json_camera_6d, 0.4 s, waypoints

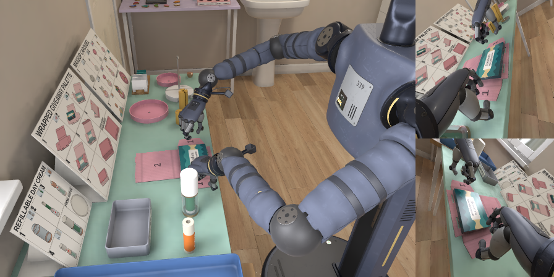R -53 -5 1270, -5 87 49, -54 39 -75, 25, tips 16 19 106, 16 74 107, 6 44 74, -10 40 66, -21 39 59. L -10 138 1106, -9 74 67, 63 56 -54, 22, tips 16 -21 106, 17 -73 107, 6 -44 74, -10 -40 66, -21 -39 59. Base. Camera 778, 0 -81 -58
{"right": {"position": [-0.053, -0.005, 1.270], "rotation": [0.839, 0.306, -0.450, -0.541, 0.389, -0.745], "gripper": 0.025, "thumb": [0.016, 0.019, 0.106], "index": [0.016, 0.074, 0.107], "middle": [0.006, 0.044, 0.074], "ring": [-0.010, 0.040, 0.066], "little": [-0.021, 0.039, 0.059]}, "left": {"position": [-0.010, 0.138, 1.106], "rotation": [0.772, -0.373, 0.515, 0.630, 0.560, -0.539], "gripper": 0.022, "thumb": [0.016, -0.021, 0.106], "index": [0.017, -0.073, 0.107], "middle": [0.006, -0.044, 0.074], "ring": [-0.010, -0.040, 0.066], "little": [-0.021, -0.039, 0.059]}, "base": [0.000, 0.000, 0.000]}

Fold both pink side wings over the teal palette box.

{"right": {"position": [-0.055, -0.009, 1.307], "rotation": [0.930, 0.211, -0.302, -0.365, 0.422, -0.830], "gripper": 0.025, "thumb": [0.016, 0.020, 0.107], "index": [0.016, 0.074, 0.107], "middle": [0.006, 0.044, 0.074], "ring": [-0.010, 0.040, 0.066], "little": [-0.021, 0.039, 0.059]}, "left": {"position": [-0.010, 0.151, 1.115], "rotation": [0.772, -0.373, 0.515, 0.630, 0.561, -0.537], "gripper": 0.024, "thumb": [0.016, -0.019, 0.106], "index": [0.016, -0.074, 0.108], "middle": [0.006, -0.044, 0.074], "ring": [-0.010, -0.040, 0.067], "little": [-0.021, -0.039, 0.060]}, "base": [0.000, 0.000, 0.000]}
